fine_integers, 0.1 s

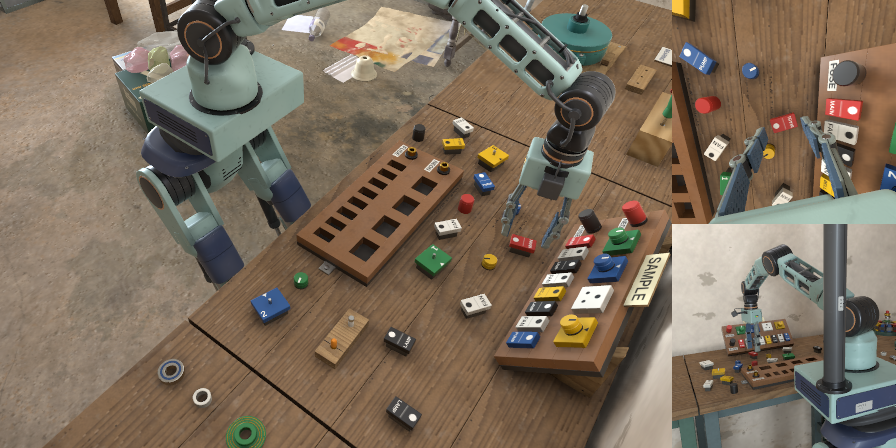R 663 130 63, -1 0 -100, 97 25 -1, 60. Base. Camera 770 -602 777, -41 54 -74, 79 61 2
66258,12966,6339,-19154,-24819,30,6047,0,0,0

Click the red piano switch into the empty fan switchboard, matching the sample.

66214,13185,5439,-18828,-25068,31,6044,-8,-18,-1
